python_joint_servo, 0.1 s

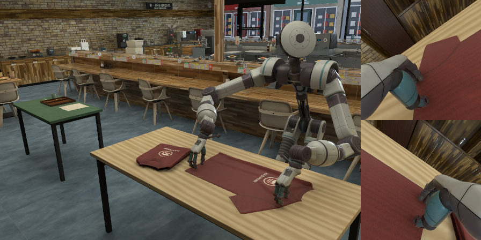R joints 84 51 -78 92 38 -51 56, 809 -287 27, 1 1 -100, 100 -1 1, 48, tips 21 24 153, 30 92 154, 6 92 155. L joints 53 32 -22 89 27 -67 19, 823 310 27, 1 0 -100, -100 2 -1, 48, tips 21 -24 153, 30 -92 154, 6 -93 154. Torso joints 449. Base. Camera 2152 931 909, -67 -68 -30, -71 71 -4
right.servo_j([1.458, 0.895, -1.365, 1.606, 0.671, -0.893, 0.972])
right.gripper.move(0.048)
right.move_thumb(0.021, 0.024, 0.153)
right.move_index(0.030, 0.092, 0.154)
right.move_middle(0.006, 0.092, 0.155)
left.servo_j([0.924, 0.555, -0.390, 1.552, 0.467, -1.174, 0.329])
left.gripper.move(0.048)
left.move_thumb(0.021, -0.024, 0.153)
left.move_index(0.030, -0.092, 0.154)
left.move_middle(0.006, -0.093, 0.154)
torso.move(0.449)
base.move(0.000, 0.000, 0.000)

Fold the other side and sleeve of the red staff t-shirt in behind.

right.servo_j([1.451, 0.892, -1.365, 1.599, 0.664, -0.886, 0.974])
left.servo_j([0.913, 0.554, -0.389, 1.553, 0.457, -1.157, 0.331])
left.move_thumb(0.022, -0.023, 0.153)
left.move_index(0.030, -0.092, 0.155)
left.move_middle(0.006, -0.092, 0.155)
